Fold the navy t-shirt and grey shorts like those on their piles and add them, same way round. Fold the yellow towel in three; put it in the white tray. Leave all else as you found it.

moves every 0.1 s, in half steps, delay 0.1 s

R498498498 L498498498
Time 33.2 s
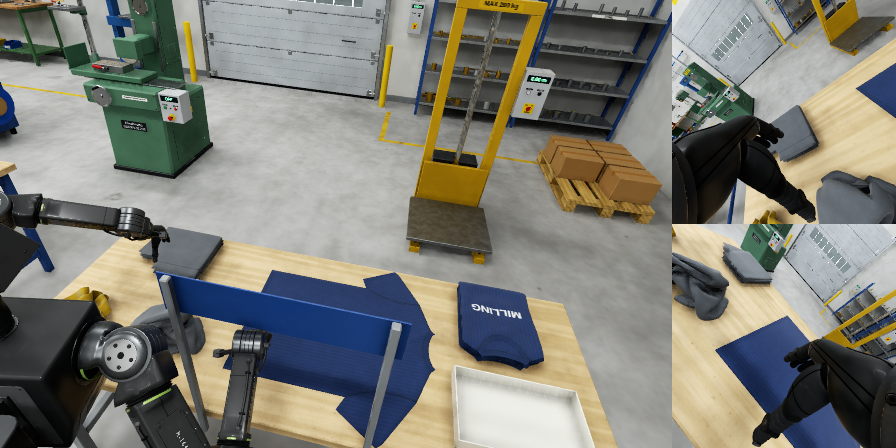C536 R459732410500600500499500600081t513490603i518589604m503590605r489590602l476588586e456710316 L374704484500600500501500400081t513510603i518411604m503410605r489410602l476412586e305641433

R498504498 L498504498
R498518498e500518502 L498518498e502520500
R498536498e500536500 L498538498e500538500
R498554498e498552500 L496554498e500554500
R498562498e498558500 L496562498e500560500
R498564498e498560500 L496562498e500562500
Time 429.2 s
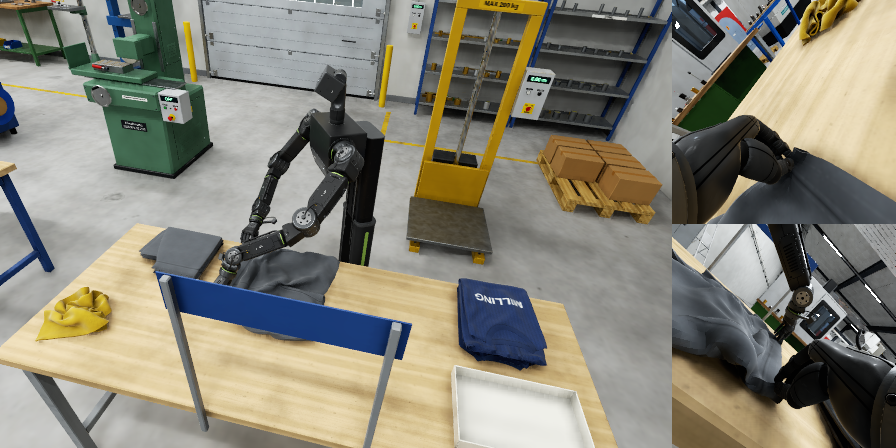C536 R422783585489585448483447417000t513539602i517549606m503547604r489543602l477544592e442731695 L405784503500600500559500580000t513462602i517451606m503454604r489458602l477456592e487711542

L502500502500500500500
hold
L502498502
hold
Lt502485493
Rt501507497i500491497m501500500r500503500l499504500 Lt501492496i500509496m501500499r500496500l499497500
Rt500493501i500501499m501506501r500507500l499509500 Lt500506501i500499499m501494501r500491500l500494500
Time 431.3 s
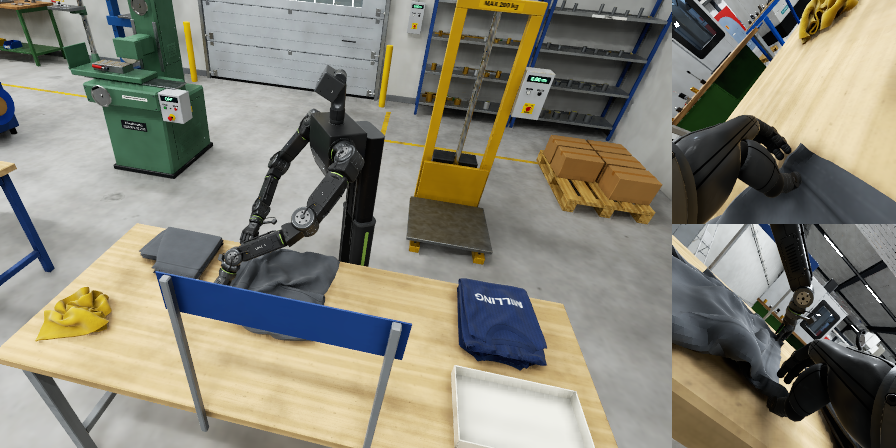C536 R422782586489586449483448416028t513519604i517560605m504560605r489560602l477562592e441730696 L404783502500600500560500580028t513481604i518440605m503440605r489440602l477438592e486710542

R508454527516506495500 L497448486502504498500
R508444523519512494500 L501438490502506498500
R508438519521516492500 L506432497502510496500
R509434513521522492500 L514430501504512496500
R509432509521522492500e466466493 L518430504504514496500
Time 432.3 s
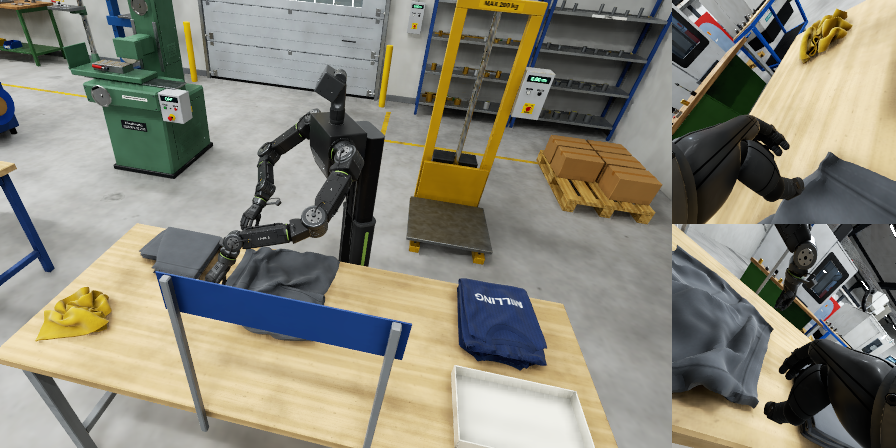C536 R424760591490597477457474414040t513513604i517566605m504566605r489566602l477569592e429718697 L408760501505600505569493572041t513487604i518434605m503434605r489434602l476432592e496701530

R503444510519524492500 L521444510504514496500
R501446516517524491500 L519446516504514496500
R496448520513524489500 L516448520504514496500
R492448525511522489500 L514448527504514496500
R487450529509522489500e482474496 L513448535502514496500
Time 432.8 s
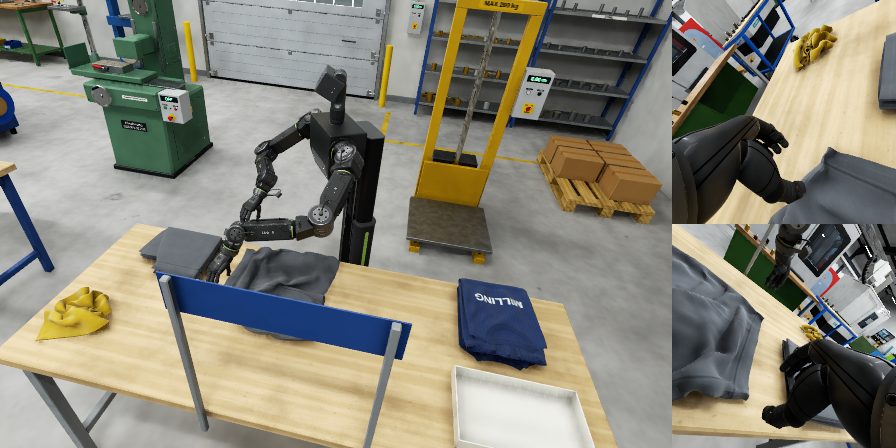C536 R424750594493599488442487420048t513509604i517569605m504569605r489569602l477572592e426715693 L412750503507600507575490565047t513490604i518431605m503431605r489430602l476428592e502697526

R483450535509522491500e474462502 L514450545502514496500
R481452538509524491500e467450507 L515452554503514494500
R476452544509524491500e465440513 L515452560503514494500
R472454548509524489500e464432519 L514452567503514494500
R467454553511522489500e464422525 L514454573502514496500
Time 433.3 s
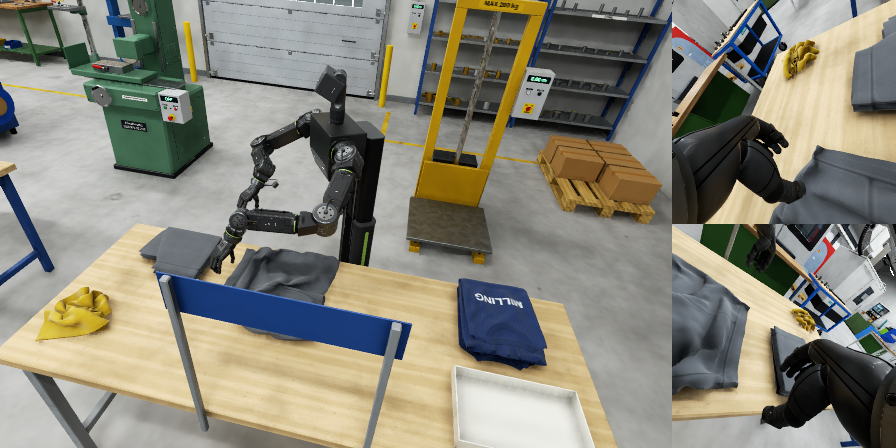C536 R420741602499600494430495429048t513509604i517569605m504569605r489569602l477572592e420706695 L414740513511599507581487557047t513490604i518431605m503431605r489430602l476428592e505694524

R465456557511522489500e465414529 L513454581504514496500e505478490
R463456561509522489500e467408535 L512456589504514496500e497468492
R458458565509524489500e472404542 L512458595504514496500e493458489
R456458568509524489500e478402546 L511460601502514496500e487454493
R454458572509524489500e486404549 L511460607502514496500e480452494
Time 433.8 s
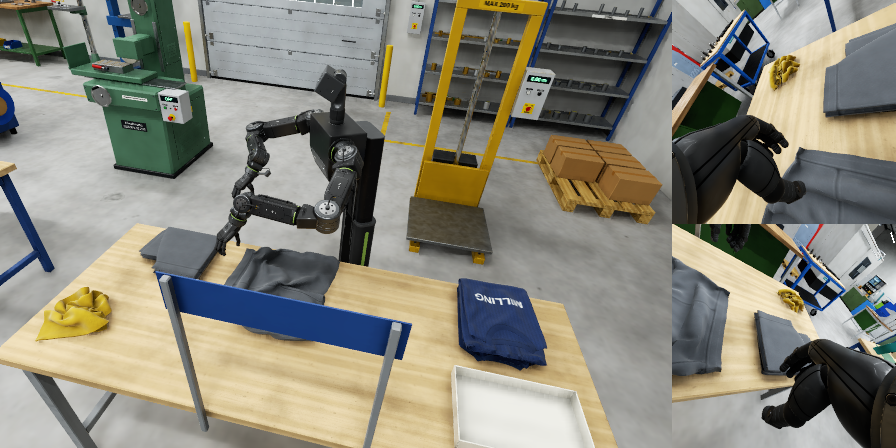C536 R413733613506600500420505441048t513509604i517569605m504569605r489569602l477572592e414688703 L417732530514599507586485549047t513490604i518431605m503431605r489430602l476428592e505688522

R449460576509522489500e493406552 L510460611503514494500e472448498
R447462580509522489500e499408554 L512462617505514494500e466444501
R445464581509522489500e505410555 L509464621505514494500e455438506
R443466583509524489500e511416553 L511466625504514496500e449434512
R445468581509522491500e514422547 L509470621502514496500e445434513
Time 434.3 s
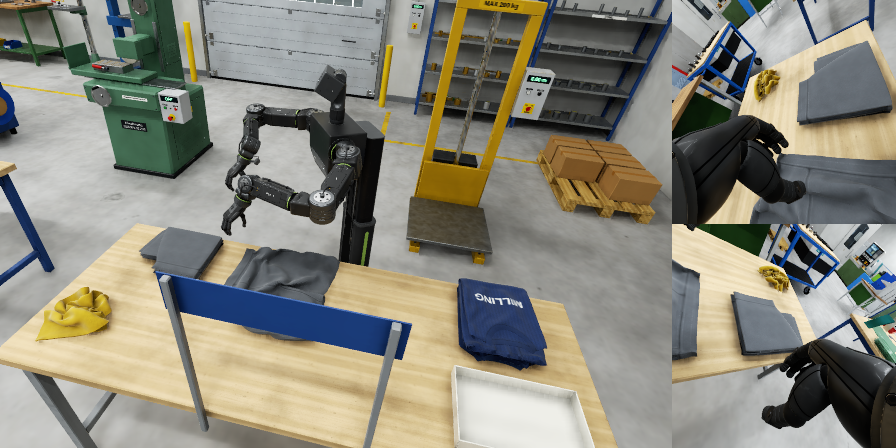C536 R402726628514599505412515454048t513509604i517569605m504569605r489569602l477572592e414670714 L418725552517598508589481541047t513490604i518431605m503431605r489430602l476428592e499677522

R447472576509520493500e516430542 L510474613502512496500e446436519
R456476564509516493500e515448533 L508478595502510496500e450444520
R465482551507514495500e512470525 L505484575502508496500e460452519
R479488532 L504488549e475468512
R488494517 L504494524
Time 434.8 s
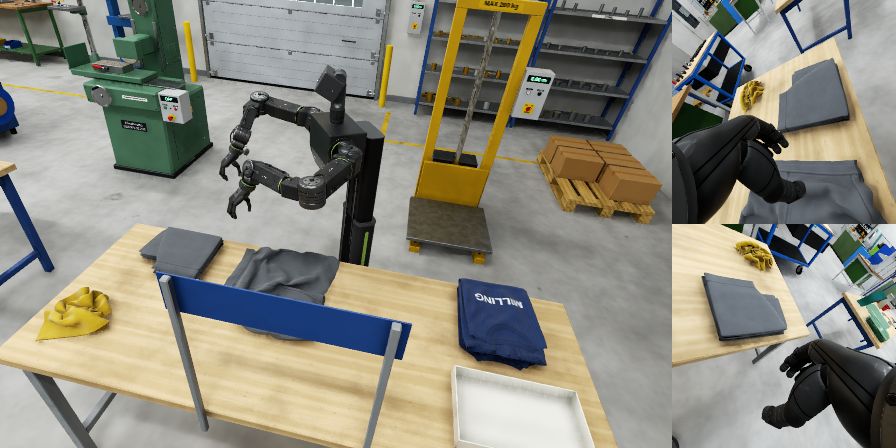C536 R394722641519598507409521465048t513509604i517569605m504569605r489569602l477572592e417661721 L420721570519598507592479534047t513490604i518431605m503431605r489430602l476428592e491666525

hold
hold
hold
hold
B500499505
B499496513
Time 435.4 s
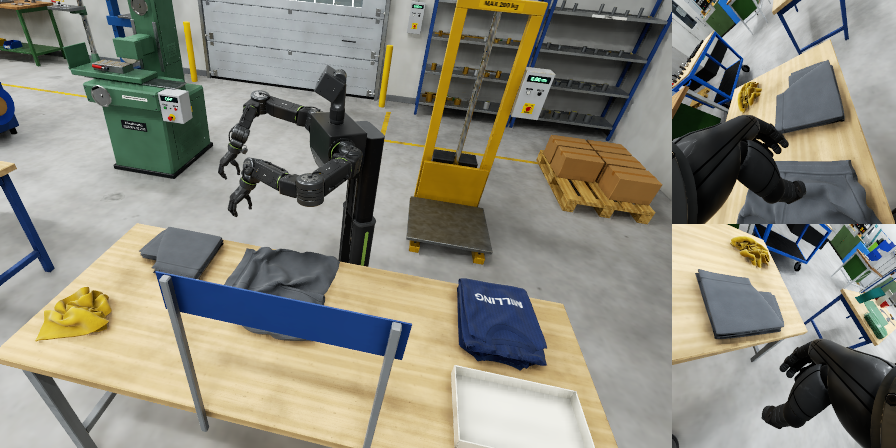C536 R393722641520598508408521466048t513509604i517569605m504569605r489569602l477572592e417661721 L420721571520598508592479534047t513490604i518431605m503431605r489430602l476428592e491665526

B498493524
B497490533
B496488543
B495485552
L502498502 B495483560
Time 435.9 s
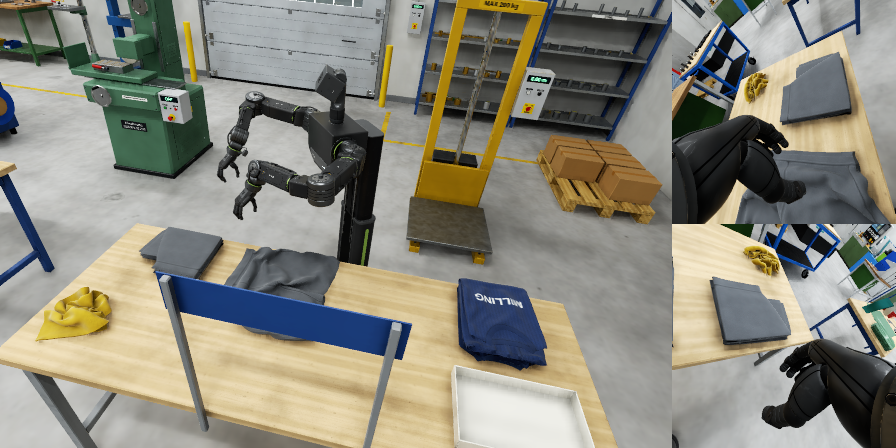C536 R395722632519598510413521456048t513509604i517569605m504569605r489569602l477572592e408661712 L429721564519598510587479544047t513490604i518431605m503431605r489430602l476428592e507665528

B495481566
B495479572
B494477578
B494476582
B494476584
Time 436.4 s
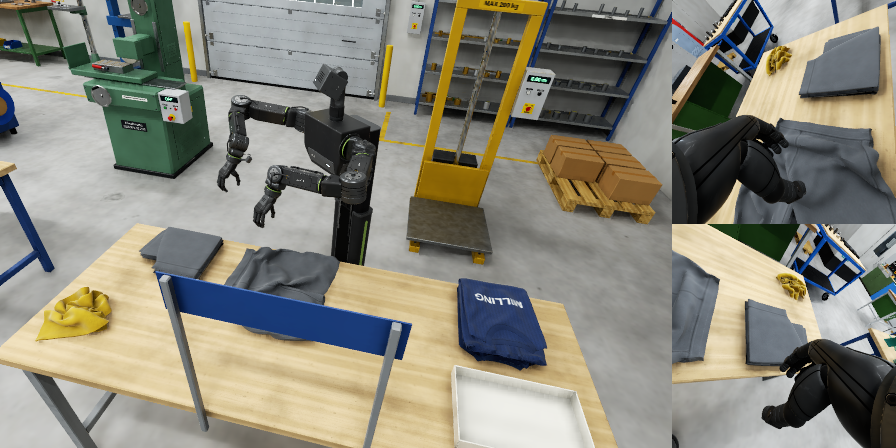C536 R401722610516598514427521435048t513509604i517569605m504569605r489569602l477572592e394661691 L451721554516598514573479564047t513490604i518431605m503431605r489430602l476428592e537665539

B494476585
B494475586
B494475585
B494476582
B494478578
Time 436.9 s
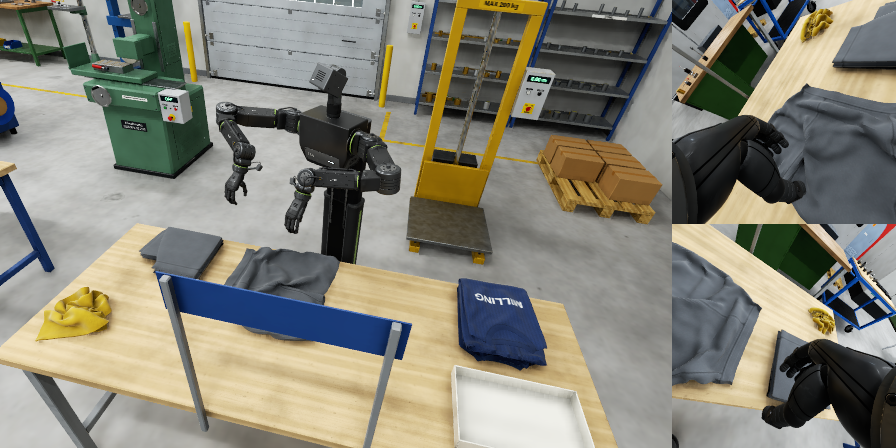C536 R416722588511598518450521416048t513509604i517569605m504569605r489569602l477572592e385661663 L481721550511598518551479584047t513490604i518431605m503431605r489430602l476428592e567665561

B494479574
B495480569
B495482562
B496485554
B496487545
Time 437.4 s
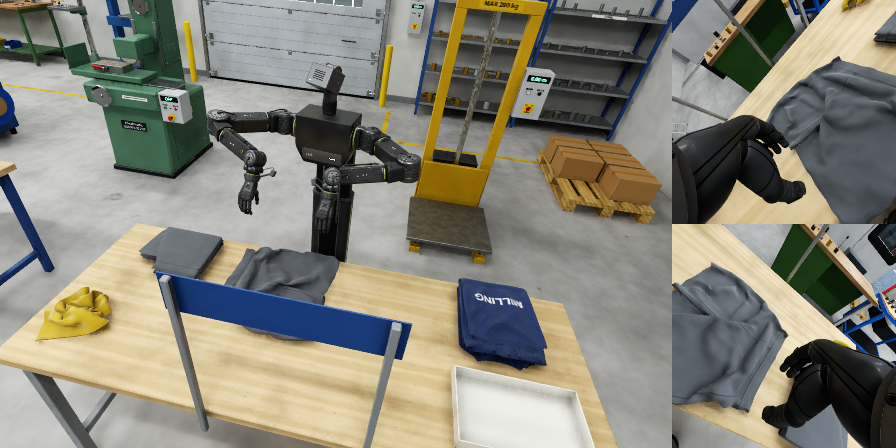C536 R433722574506598520472521406048t513509604i517569605m504569605r489569602l477572592e384661640 L505721553506598521529479593047t513490604i518431605m503431605r489430602l476428592e585665583

B497490536
B498492526
B499495516
hold
hold
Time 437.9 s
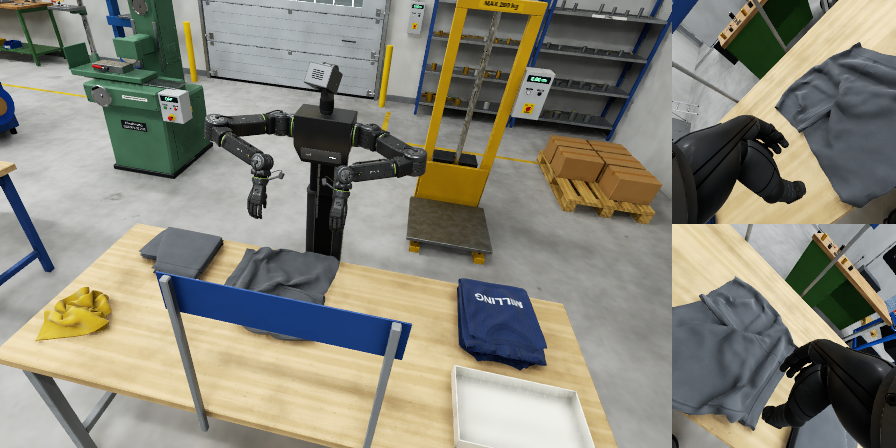C536 R440722570504598521481521404048t513509604i517569605m504569605r489569602l477572592e385661632 L514721556504598521519479596047t513490604i518431605m503431605r489430602l476428592e590665592

hold
hold
R493510507498500500500t500505500i500497500m500497500r500497500l500497500 L499510510498500500500t500496500i500503500m500503500r500503500l500502500e500496500
R485524513t500504500i500498500m500499500r500496500l500495500 L496524518496500502500i500502500m500501500r500504500l500505500e498490500
R472544520494500501500t501511499i500495500m500498500 L491546529494500501500t500489500i500505500m500502500r500504500e494486497
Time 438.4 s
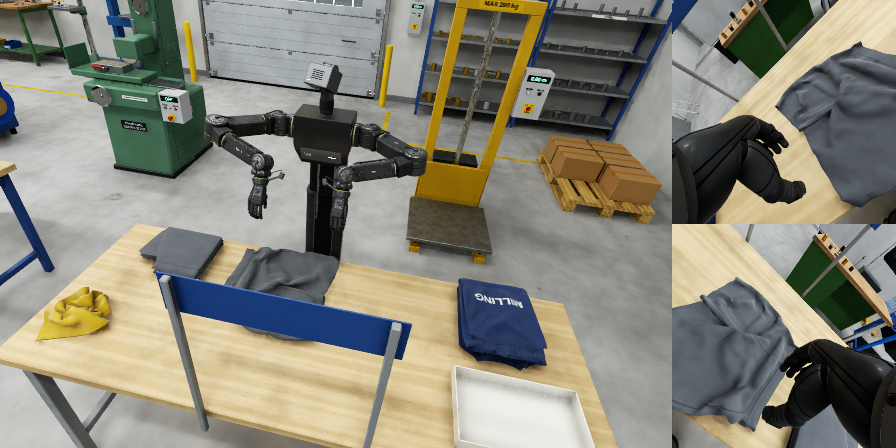C536 R440722570504598520481521404044t513511604i517568605m504568605r489568602l477570592e384662633 L514722556504598521519479596044t513489604i518432605m503432605r489432602l477429592e590665592

R466560523492500501500t500500501i500500501m500500501 L489562537492500501500t500500501i500501500m500501500e489496493
R457578528490502503500t500507500i500495500m500497500 L488578543492500501500t500493500i500505500m500503500e489514491
R455590530490500501500t499498500i500499500m500498500 L488590547490502501500t500503500i500501500
R455598530490502503500m500498500 L488598547490502503500
R459600529490500503500t500497500 L488602545488502503500
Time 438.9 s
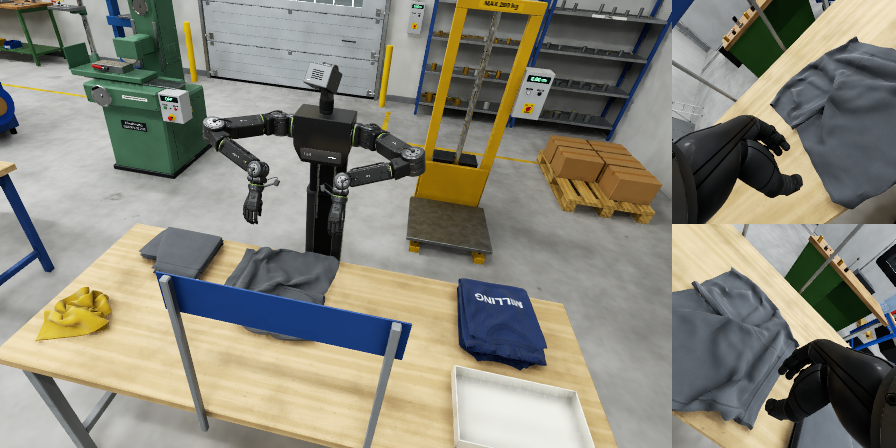C536 R433736574503599515481515403036t513516604i517564605m504565605r489566602l477567592e380669640 L512735563503599515519485597035t513484604i518436605m503435605r489435602l477433592e588668591

R464602527488502503500 L489602539488500503500
R468602523488500503500r500498500l500499500 L491604537488500503500t499500500i500501500r500501500l500501500e479564492
R472604520488500501500t500505500i500497500m500498500 L493606532488500503500t500495500i500503500m500501500
R479604516490500501500t500500501i501500500m500499500e504548504 L494606528490502503500t500499500i500501500
R483606515490500501500i501500500e510552497 L496608522492502503500
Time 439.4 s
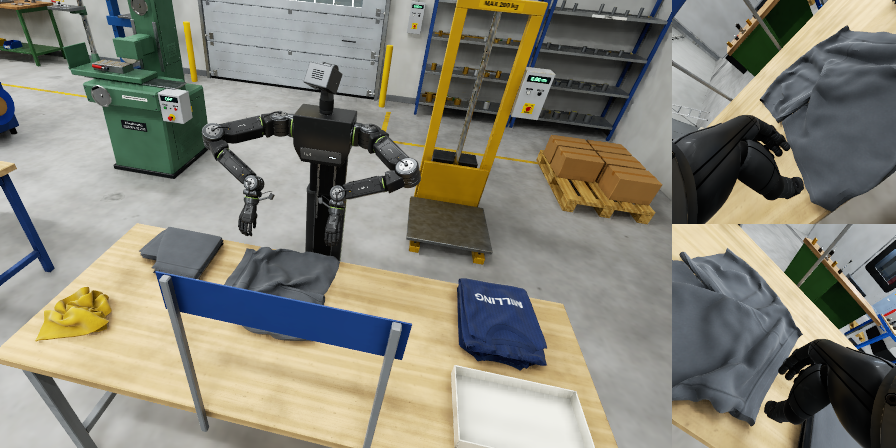C536 R426756578501600508480508402034t513517604i517563605m504564605r489564602l477566592e378679644 L510756569502600507520493598035t513484604i518437605m503436605r489436602l477434592e584681590

R487606513t500498500i500501500e515552491 L496608520492500503500i500499500
R489602511494500501500e517554491 L499604516494500501500
R491594507494500501500e519552490 L499594514494500501500
R495578506 L499578510
R497562506 L501560506
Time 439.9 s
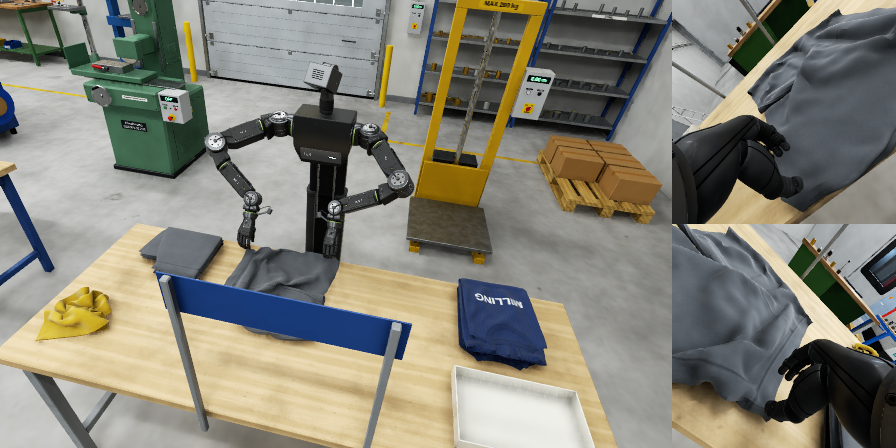C536 R423776580501600503480503402036t513515604i518564605m504564605r489564602l477566592e381689643 L509776572501600503521497598036t513485604i518437605m503436605r489436602l477434592e579694591

R500538504 L502538504
L502520502
hold
hold
hold
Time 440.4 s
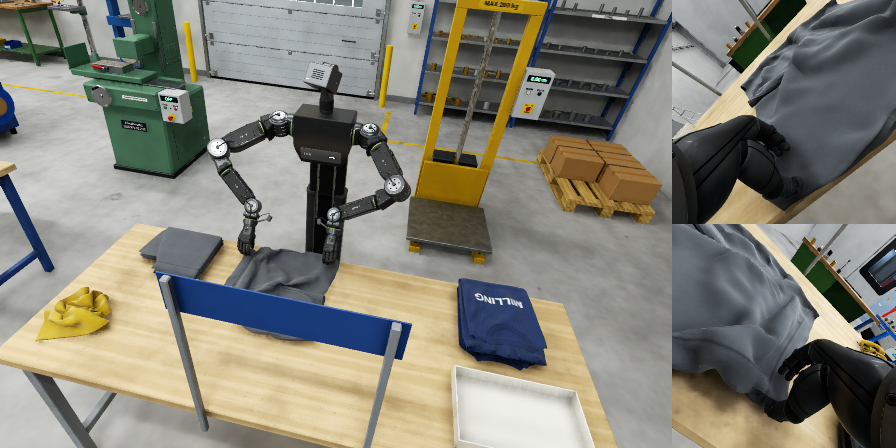C536 R423782580500600502480502402036t513515604i518564605m504564605r489564602l477566592e382692642 L509783573500600502521498598036t513485604i518437605m503436605r489436602l477434592e578697592

hold
hold
hold
R504498500 L502498500
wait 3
L502500502
hold
hold
R502500502
R502502502 L502502502
R502504502 L502504502
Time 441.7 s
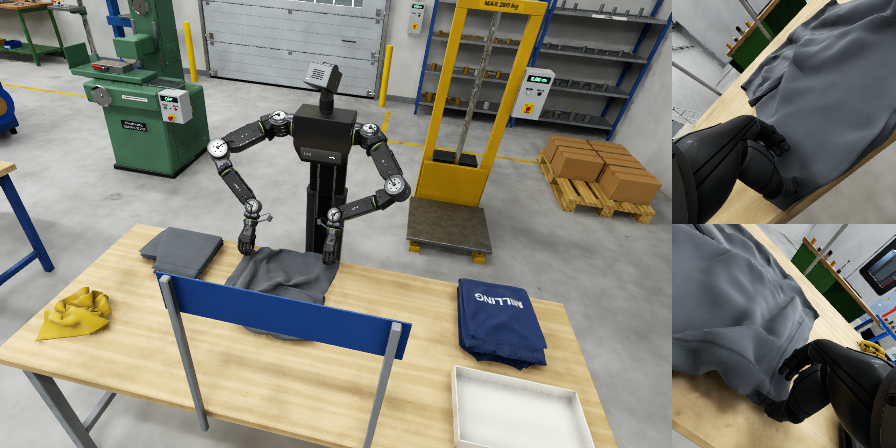C536 R423782580500600502480502402036t513515604i518564605m504564605r489564602l477566592e382692642 L509783572500600502521498598036t513485604i518437605m503436605r489436602l477434592e578697592

R500506502 L500506502
R500506502 L500506502
R500506502
R502506502 L502504502
L502504502
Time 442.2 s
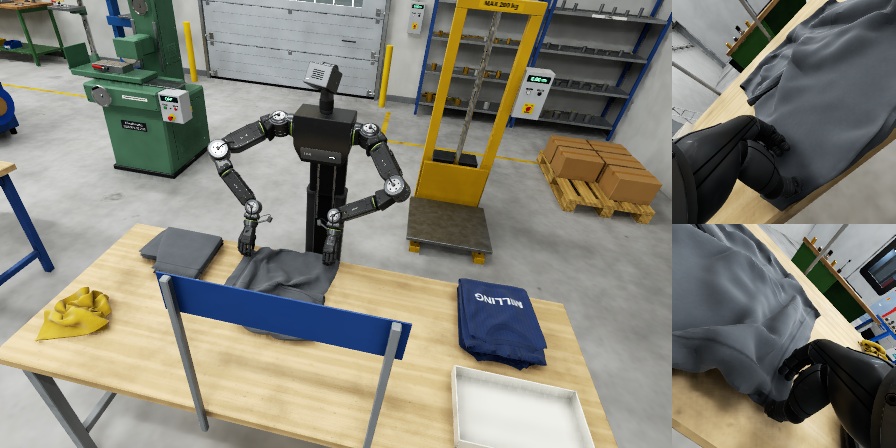C536 R423784580500600502480502402036t513515604i518564605m504564605r489564602l477566592e382693642 L509784573500600502521498598036t513485604i518437605m503436605r489436602l477434592e578698592

R502504502 L502506502
R500506502 L500506502
R500506502t500504500i500498500m500499500r500496500l500495500 L500506502t500497500i500502500r500505500l500504500
R500506502t501513498i500494499m500496499r500494500l500494500 Lt501488498i500507499m500503500r500506500l500507500
R502506502t502520495i500490498m500494498l500495500 L502506500t502480495i500511498m500505499r500505500
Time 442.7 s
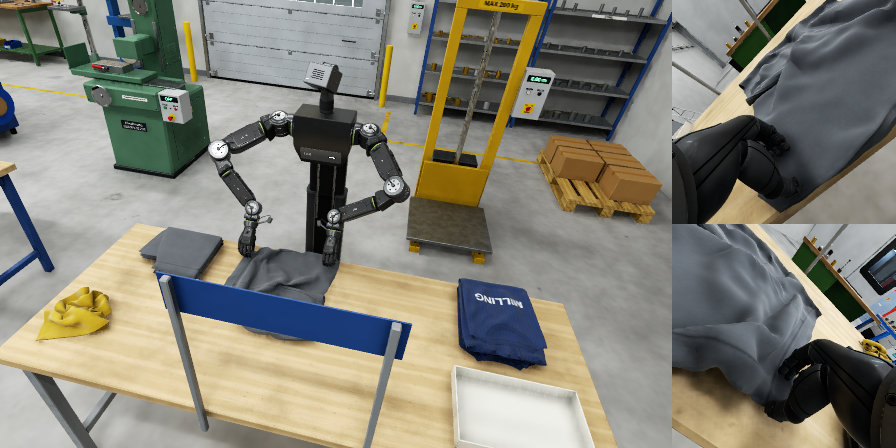C536 R423785580500600502480502402034t513517604i518563605m504563605r489562602l477563592e383694642 L509785573500600502521498598034t513483604i518438605m503436605r489439602l476436592e577699592

R502506502t502519495i500489498m500493499r500496500l500496500 Lt502480495i500511498m500507499r500504500l500505500
Rt500508498i500495499r500496500l500496500 L502506502t500491498i500506499r500504500l500504500
R500504502t499499501i500499500r500496500l500495500 L502506502t499501501i500501500r500505500l500505500
R500504502t499495502i500501501r500496500l500496500 Lt498517504i500491502m500497501r500496500l500496500
Rt499494502r500497500l500497500 Lt499518504i500490502m500494502r500493500l500493500
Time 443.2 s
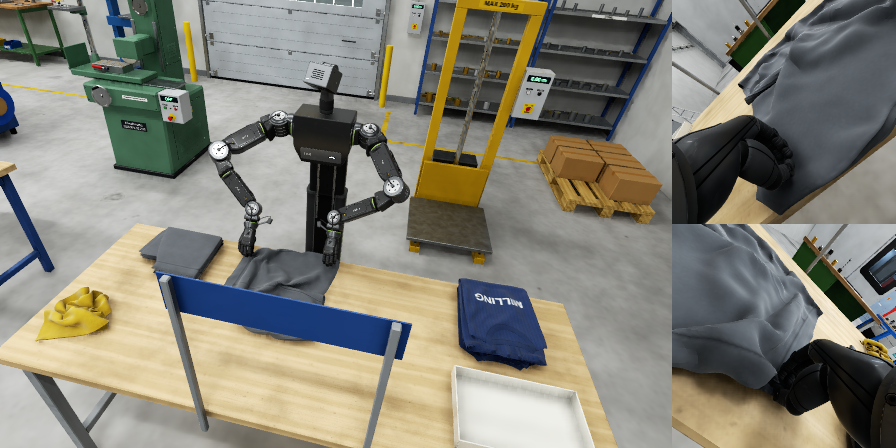C536 R423786580500600502480502402009t513533601i518553603m504556604r489554602l477556592e383694642 L509786573500600502521498598008t514467601i518449604m503443604r489446602l476444592e577699592

R502498502m500499501r500497500l500498500 L502498502i500489502m500494502
L500500500t500508501i500490501m500494501
Rt500499501l500499500 Lm500495501
R500500500m500498500l500499500 Lt500501500i500494500
hold
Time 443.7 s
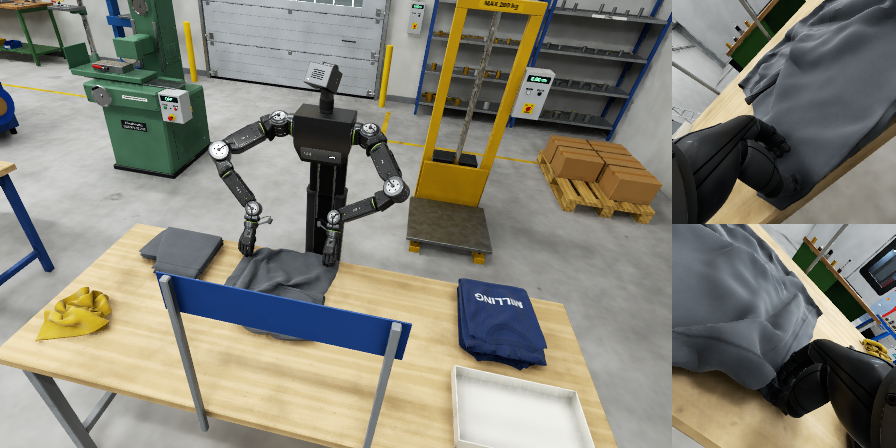C536 R423786580500600502480502402014t513528603i518553604m504556605r489551602l477553592e383694642 L509786573500600502521498598034t513484605i517438605m503437605r489438602l476437592e577699592

Rr500499500l500499500 Lt500499500
Rt500501500i500500501 L502500502m500499501
R500490502498500500500t501508498i500496500m500497499l500499500 L502490500498500500500
R500476500496500502500t502515495i500492498m500494499r500499500 L502478500i501498501
R498458498492500501500t502517493i500491497m500493498l500498500 L502460498494500501500i501500501m500500501
R498440496490500501500t501513494i500492497r500498500l500498500 L502442496492500503500i500503500m500502500
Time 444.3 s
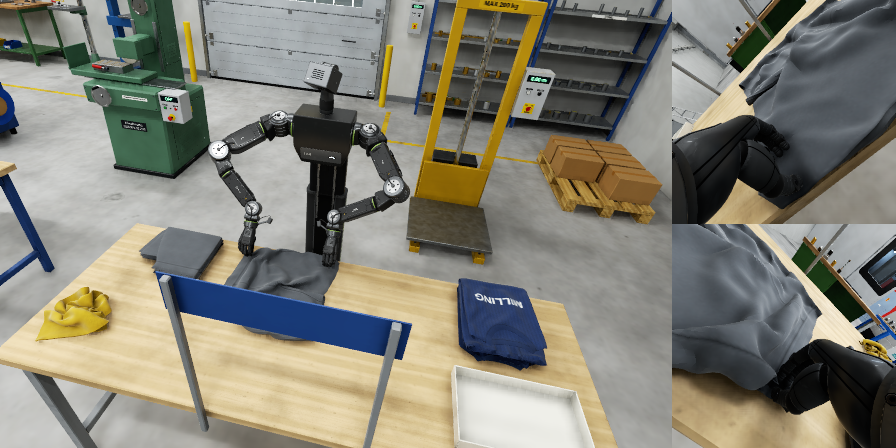C536 R423784580500600501480501402001t514536601i518549604m504551604r489550602l476551592e382693643 L509784572500600501521499598035t513483605i518434606m503436606r489438602l476437592e578698592

R497428492488502503500m500496498r500498500l500498500 L501428492488500503500i500504499m500502499e518468496
R495420486486502503500t501511495m500496499r500498500 L499420486484500503500m500502499e517462493
R494418479484500505500i499492497l500499500 L498418478482500502500e513462493
R492418473482500504500t501512495i499491497m500496499r500498500l501499500 L497418470482500504500e513460493
R491418465482500504500m500495498l501498500 L496420459482500504500
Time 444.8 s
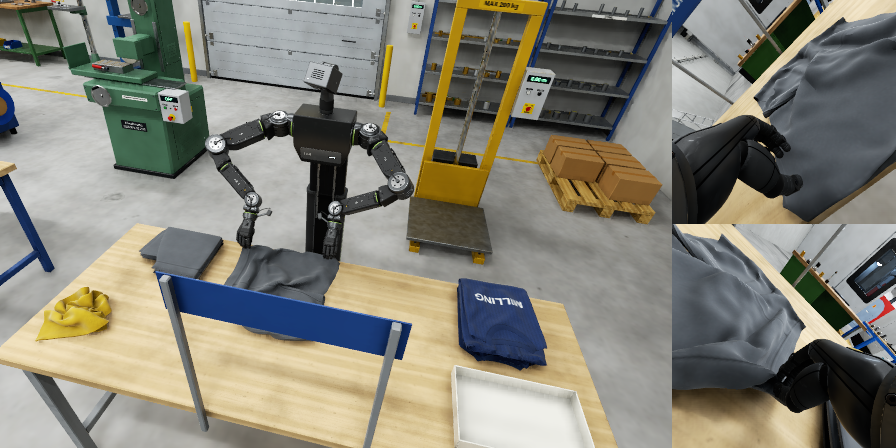C536 R422770577498600492480492402000t514537601i518549604m503550604r489547602l476549592e379688646 L509770569498600492521508597032t513483605i518439605m503439605r489438602l476437592e582691591

R490420459482500502500 L494422453482500504500
R488426455482500502500t501513495i499490497r500499500e494470497 L492426449482500502500
R488434455484500503500e499478494 L493434447484500503500
R490446459486500503500i499489496m500495498l500499500e501480490 L492446453486500503500
R493458467490500503500t502514494m501494498r500498500 L494460459490500503500
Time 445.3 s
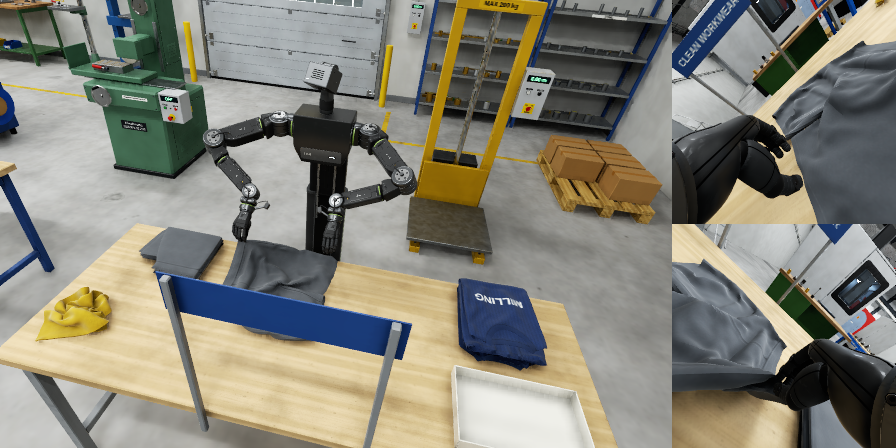C536 R419756568496598480480480404000t513537602i517550605m503549604r489545603l477547592e377683647 L507756559496598480520520596032t513483605i518439605m503439605r489438602l476437592e583685590

R496472478492500501500i500488496l500499500 L496474474
Rl500499500
hold
Rt501515493i499488495m500493497l500499500 L502498500498500500500
L502498502
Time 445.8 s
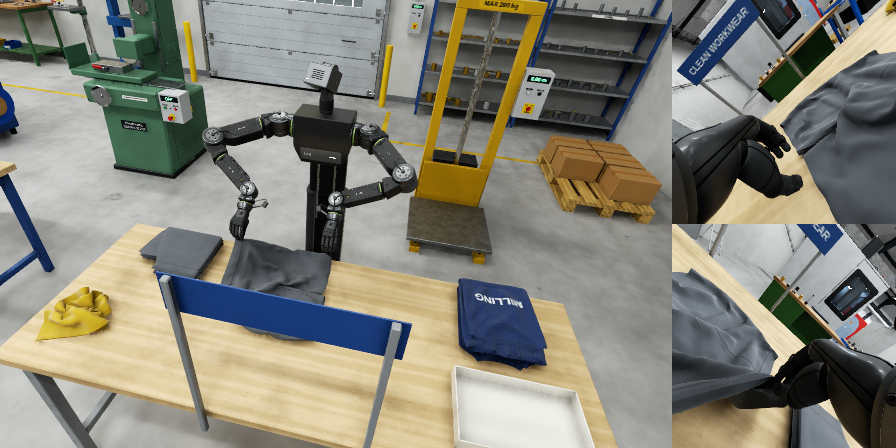C536 R418752564495597476480476405000t514537602i518549605m504549605r489544603l477545592e377682646 L506752555495597477520524595032t513483605i518439605m503439605r489438602l476437592e583684590

hold
Rr500499500
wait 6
L501510512506500499500t500505500i500495500m500495500r500495500l500494500
L500524526512500499500
L500542544520498496500
L501556558527498494500e486516497
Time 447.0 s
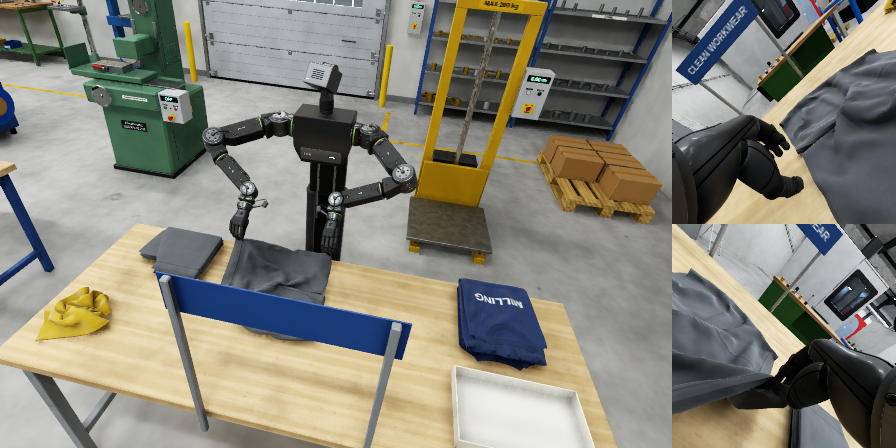C536 R418752564495597476480476405000t514537602i518549605m504549605r489543603l477545592e377682646 L507754557496598480520521596040t513487605i518434605m503434605r489434602l476432592e583685590

L502564566531500493500e482520496
L502568570533500493500e482520496
L500560564531500495500
L502548550524500496500
L501530534516500497500
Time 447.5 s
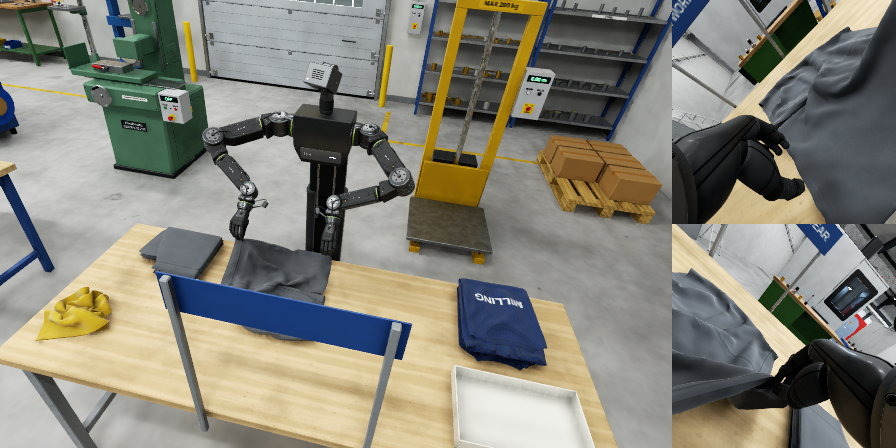C536 R418752564495597476480476405000t514537602i518549605m504549605r489543603l477545592e377682646 L507766569500600499520501598042t513488605i518434605m503434605r489433602l476431592e580689590

hold
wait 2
L502500502
hold
hold
L494508503496500500500t500497500m500501500r500503500l500503500
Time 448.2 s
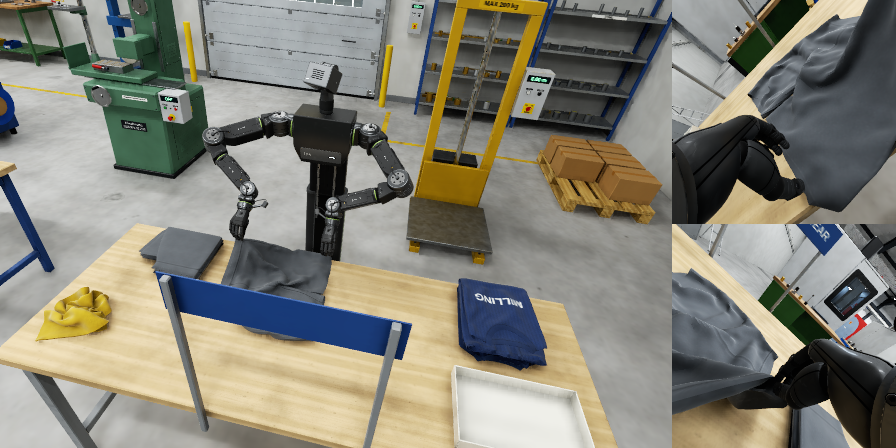C536 R418752564495597476480476405000t514537602i518549605m504549605r489543603l477545592e377682646 L507769573501600505520495598042t513488605i518434605m503434605r489433602l476431592e579690590

L483518507492500501500t500491499i499503500m500502499
L473534510486500503500t500498500i499502500m500502500r500502500l501500500
R500498502 L469548511482500504500t500495499i500503500m500502500l500501500
L473558512482500504500t500503500i500501500e459554506
L483562511484500503500e465550509
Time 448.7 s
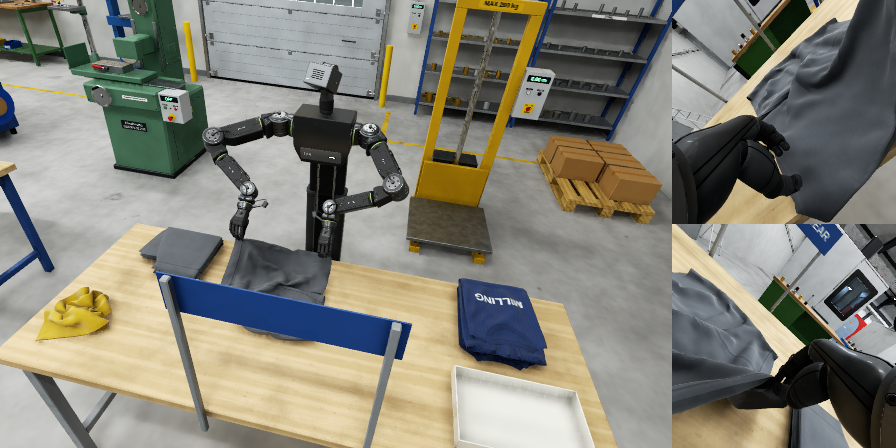C536 R418752564495597476480476405000t514537602i518549605m504549605r489543603l477545592e377682646 L502776573499600497520503598033t513482604i518437605m503436605r489436602l477434592e574697590

L491556507488500503500e473540510
L497546506
L500530504
hold
hold
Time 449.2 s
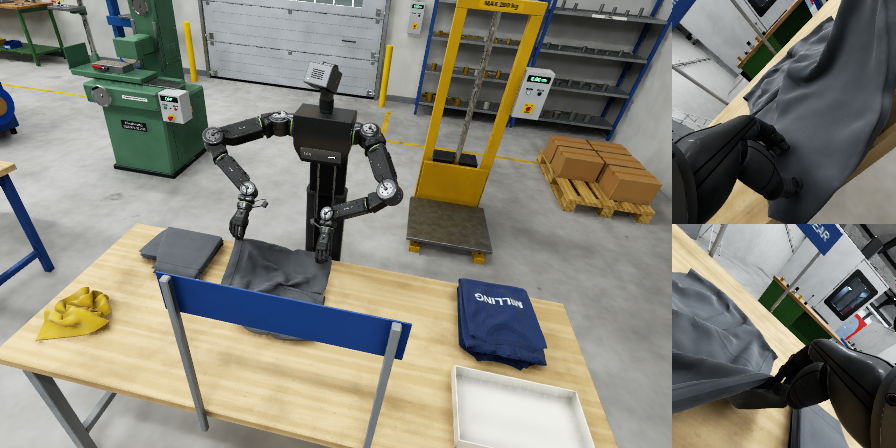C536 R418752564495597476480476405000t514537602i518549605m504549605r489543603l477545592e377681646 L501784574498600491520509598036t513485604i517437605m503436605r489436602l476434592e571703592

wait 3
L502500500
hold
L502502500
L502502502
L502502502
hold
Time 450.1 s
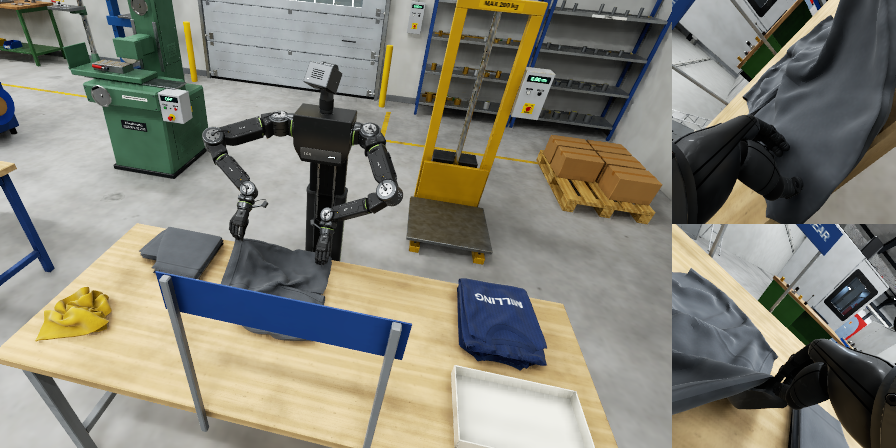C536 R418752564495597476480476405000t514537602i518549605m504549605r489543603l477545592e377681646 L501785574498600491520509598036t513485604i517437605m503436605r489436602l476434592e570703592

L500502496
L499500490
L497500484
L498498480
L498498478
L496498476t500499501
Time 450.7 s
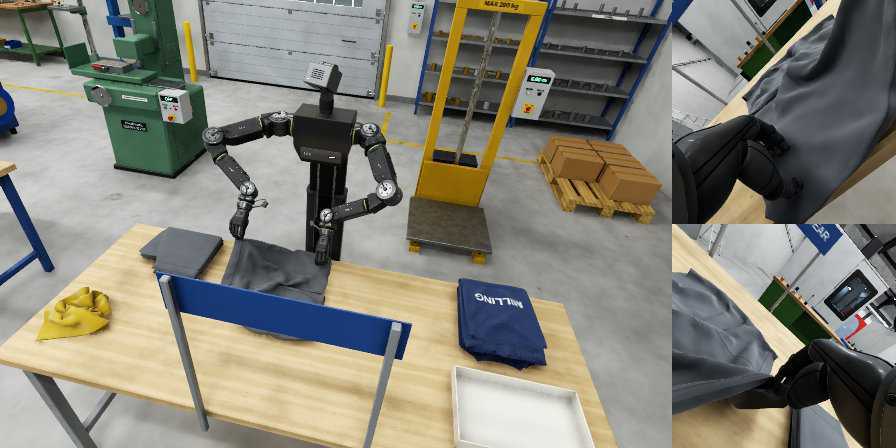C536 R418752564495597476480476405000t514537602i518549605m504549605r489543603l477545592e377681646 L501785571498600492520509598036t513486604i517437605m503436605r489436602l476434592e570703591

L496500476
L496500476
L496500480
L497498484t500498500
hold
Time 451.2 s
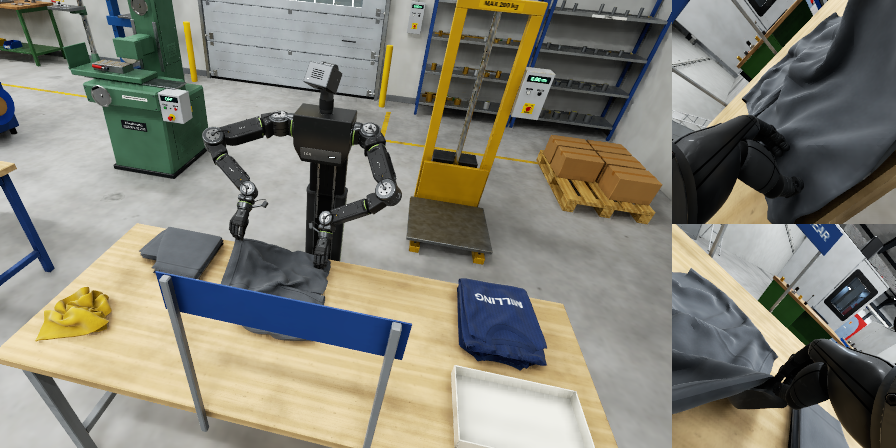C536 R418752564495597476480476405000t514537602i518549605m504549605r489543603l477545592e377681646 L499785567498600492520509598037t512486605i517437605m503436605r489436602l476434592e569702591

hold
Lt500499499
hold
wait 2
L504488504504500498500t500501500i500499500m500499500r500499500l500499500
L505478508508500499500
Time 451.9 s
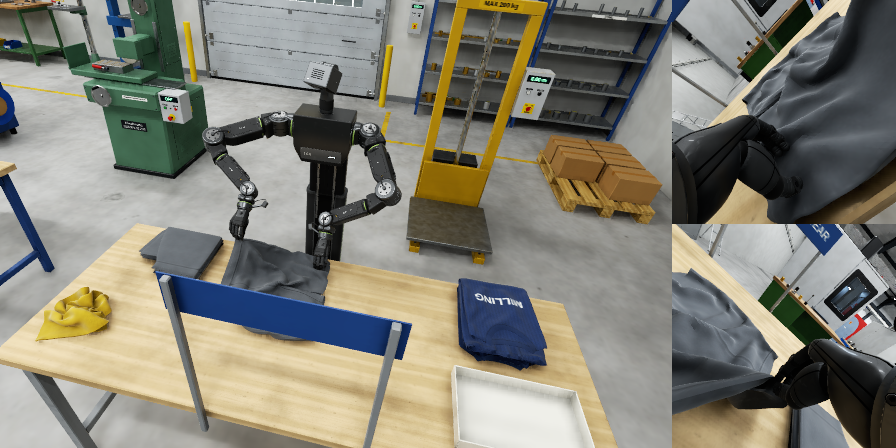C536 R418752564495597476480476405000t514537602i518549605m504549605r489543603l477545592e377681646 L499785566498600492520508598036t512485604i517436605m503436605r489436602l476434592e569702591

L509478517510500497500t500501500
L512484525510500497500
L517494536510500497500t500501500
L518498544508500499500
L515500537e512496501
